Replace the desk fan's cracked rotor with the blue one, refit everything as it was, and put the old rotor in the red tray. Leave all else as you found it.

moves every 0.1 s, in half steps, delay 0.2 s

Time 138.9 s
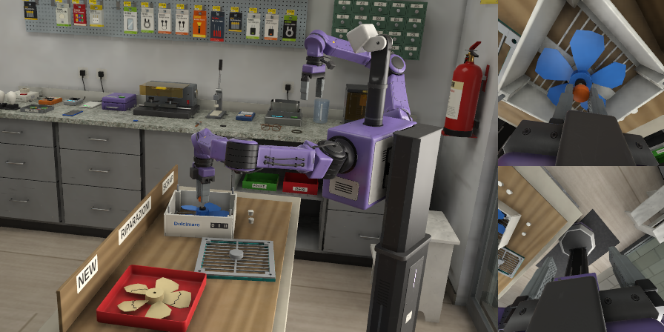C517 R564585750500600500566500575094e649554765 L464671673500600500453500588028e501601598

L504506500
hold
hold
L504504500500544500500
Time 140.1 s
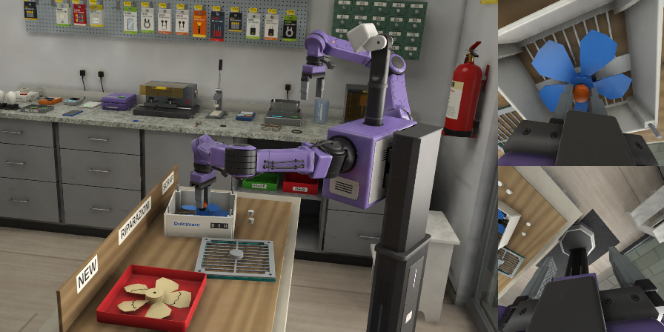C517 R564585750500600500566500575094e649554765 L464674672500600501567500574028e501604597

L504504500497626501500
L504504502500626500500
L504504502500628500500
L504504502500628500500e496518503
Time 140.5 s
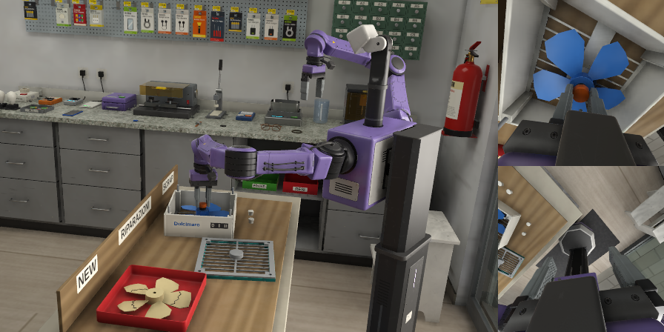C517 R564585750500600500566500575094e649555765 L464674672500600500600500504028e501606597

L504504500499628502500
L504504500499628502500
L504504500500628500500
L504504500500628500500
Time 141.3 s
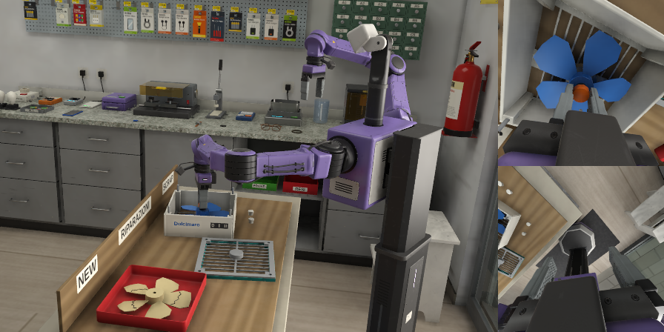C517 R564585750500600500566500575094e649554765 L464674673500600500501500400028e501608597

L504504500500626500500
L504504500498628499500
Re468492489 L504504500498622499500e498516504
L504504500500584500500
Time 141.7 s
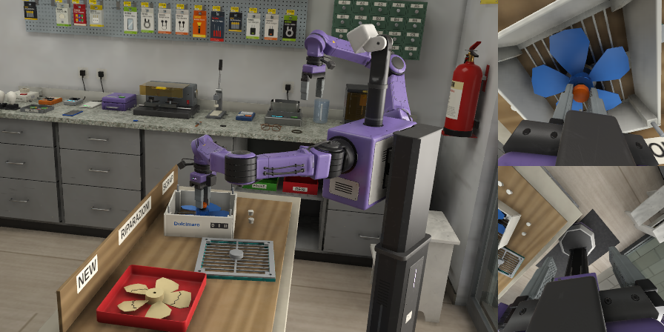C517 R564585750500600500566500575094e649554765 L464674673500600500430500429028e501610597

hold
L504504500499512502500
hold
hold
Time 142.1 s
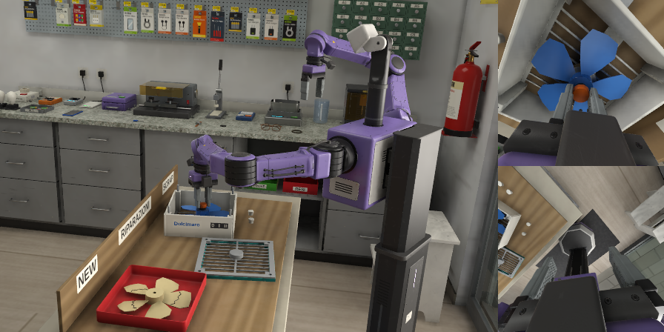C517 R564585750500600500566500575094e649554765 L464674673500600500409500459028e501611597

L504502500500500500513
hold
hold
hold
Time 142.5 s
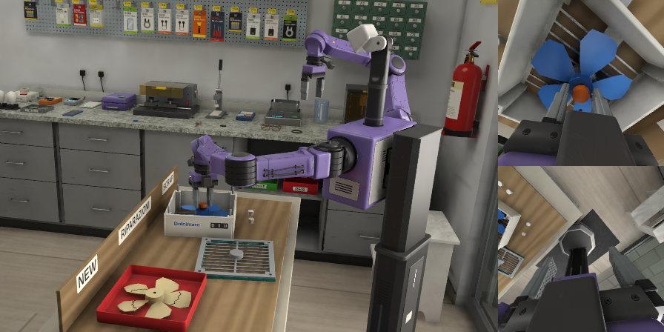C517 R564585750500600500566500575094e649555765 L464675672500600500409500459041e501611597

L504500502499494502500
L504500502500456500500
L504500500500416500500
L504500500500386500500
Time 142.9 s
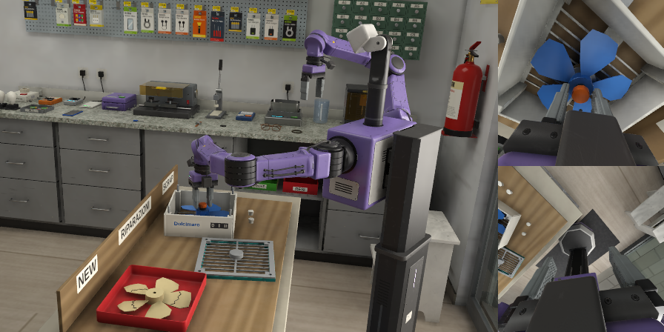C517 R564585750500600500566500575094e649554765 L464675673500600500412500452041e501611597

L504498500500378500500
L504500500500376500500e496500505
L504500500500376500500
L504500500500376500500
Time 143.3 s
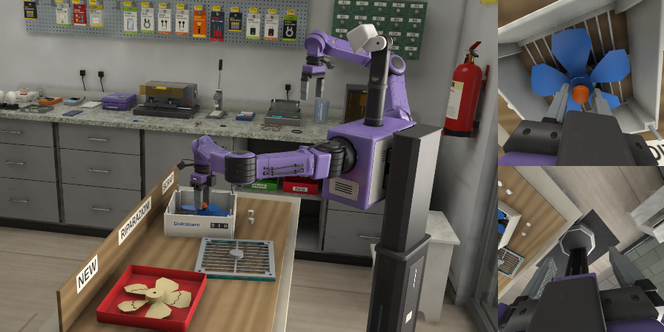C517 R564585750500600500566500575094e649554765 L464675673500600500467500405041e501609597

L504498502500376500500
L504498502500376500500
L504500500500376500500e497500505
L504500500500376500500
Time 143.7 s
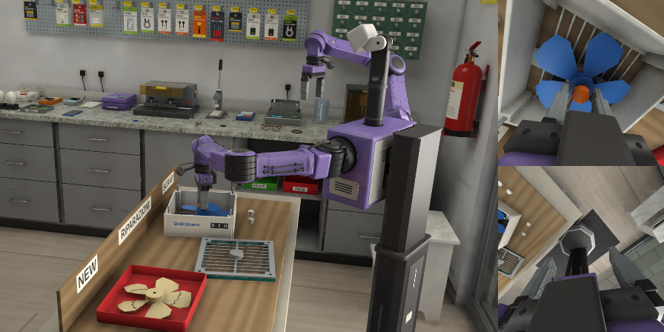C517 R564585750500600500566500575094e649554765 L464674673500600500544500410041e501608597

L504500500500376500500
L504498500500376500500
L504500500500376500500e497498505
L504500500500376500500
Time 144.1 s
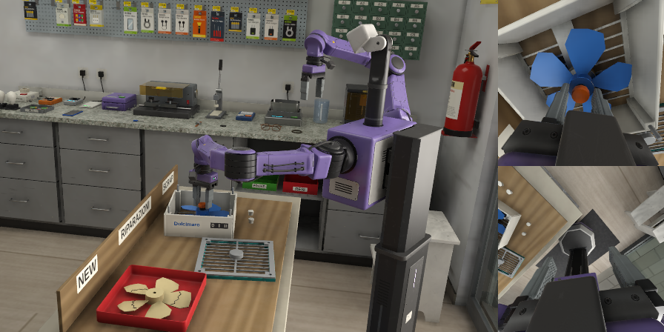C517 R564585750500600500566500575094e649555765 L464674673500600500594500467041e501606597

L503500499500376500500
L503500499500374500500
L504500502500374500500e498500504
L504500502500376500500
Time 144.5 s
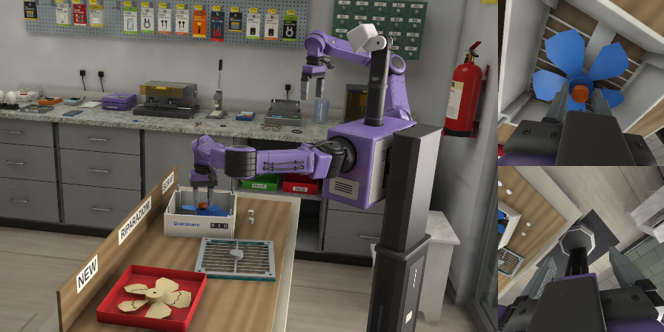C517 R564585750500600500566500575094e649554765 L464674672500600500590500544041e501605597

L504500500500376500500
L504498500500376500500
L504498500500376500500
L504498500500376500500e498500504
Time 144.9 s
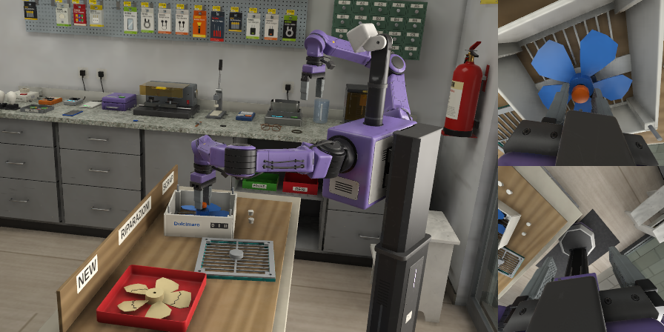C517 R564585750500600500566500575094e649554765 L464674673500600500532500595041e501604598

L504500500500384500500
L504502500500420500500
L504500502502460501500
hold
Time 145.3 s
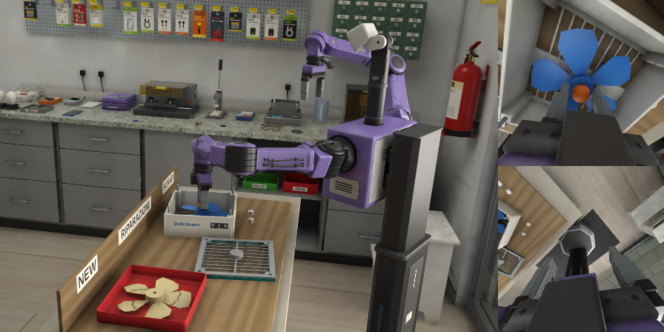C517 R564585750500600500566500575094e649554765 L464674673500600500464500593041e501603598

L504500500500498500460
hold
hold
hold
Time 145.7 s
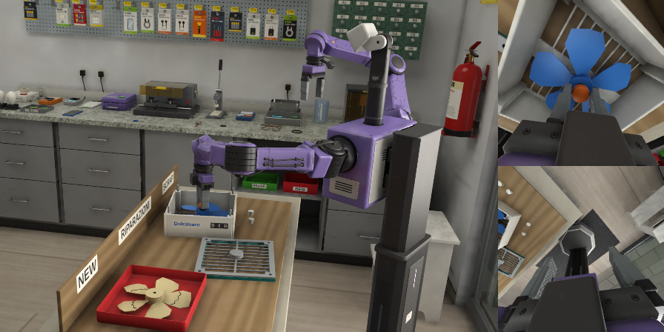C517 R564585750500600500566500575094e649554765 L464674673500600500459500591029e501602598

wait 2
L504500500500546500500
L504500500499590502500
L504500500499620502500
L504500500500624500500e497514505
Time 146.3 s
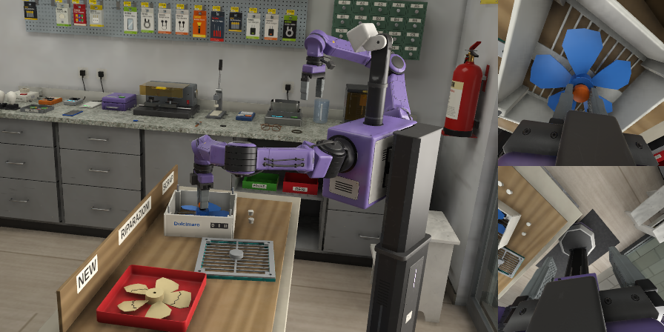C517 R564585750500600500566500575094e649554765 L464674673500600500482500598028e501603598

L504500502498626499500
L504500502498626499500
L504500502500626500500e497518501
L504500502499626502500
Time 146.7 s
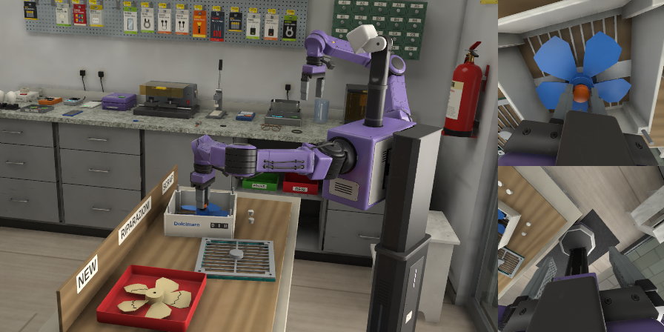C517 R564585750500600500566500575094e649555765 L464674672500600500557500582028e501604598

L504500502499626502500
L504500502499626502500
L504500502499626502500
L504500502500626500500
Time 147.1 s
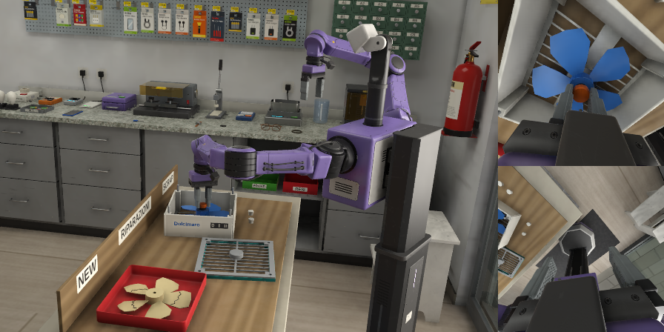C517 R564585750500600500566500575094e649554765 L464674672500600500599500516028e501606597

L504500502500626500500e497518501
L504500502500626500500
L505500503500626500500
L505500503500626500500
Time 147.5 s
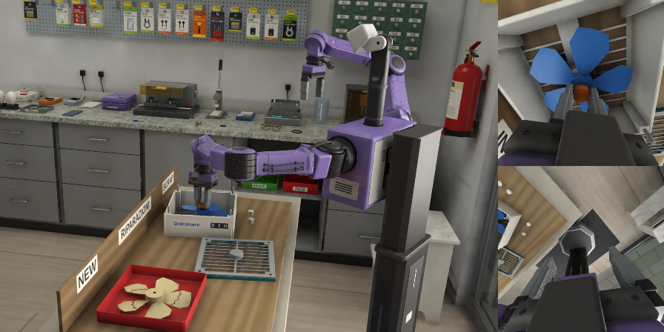C517 R564585750500600500566500575094e649554765 L464674672500600500581500441028e501608597

L506500501500626500500
L506500501500626500500
L506500501500626500500e496514503
L506500501500628500500
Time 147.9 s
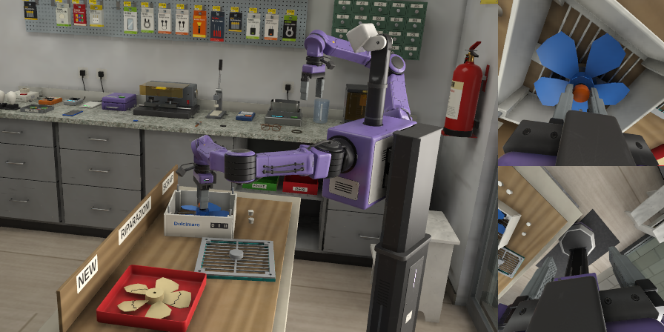C517 R564585750500600500566500575094e649554765 L464675673500600500514500401028e501608597

L506500501500628500500
L506500501498626499500
Re466492488 L506500501497626501500e497514505
L504500500499618502500
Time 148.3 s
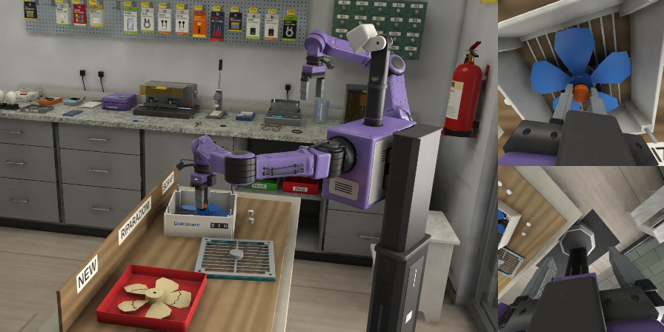C517 R564585750500600500566500575094e649554765 L464675673500600500439500421028e501610597

L504500500499582502500
L504500500500540500500
hold
hold
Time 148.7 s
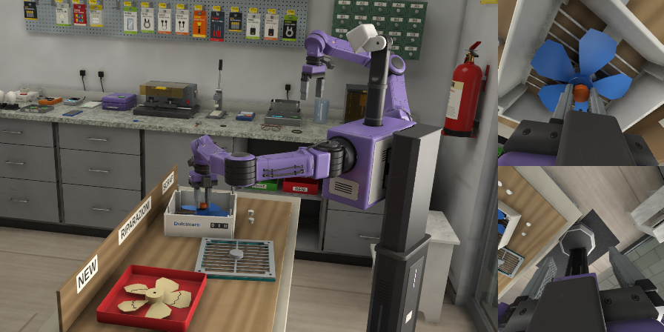C517 R564585750500600500566500575094e649554765 L464675673500600500406500465028e501611597

hold
L504500500499500502513
hold
hold
hold
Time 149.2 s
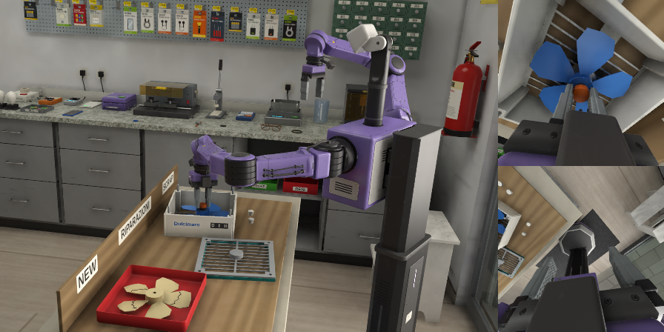C517 R564585750500600500566500575094e649554765 L464675673500600500406500466041e501611597

L504500500500492500500
L504500500500456500500
L504500500500416500500
L504500500500388500500
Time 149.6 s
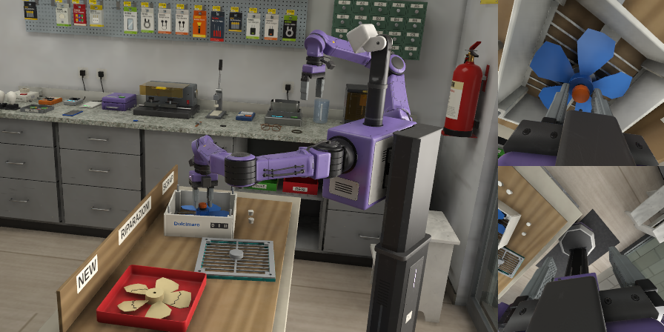C517 R564585750500600500566500575094e649554765 L464675673500600500409500458041e501611597

L504498502500378500500e496498505
L504500502500376500500
L504500500500376500500
L504500500500376500500
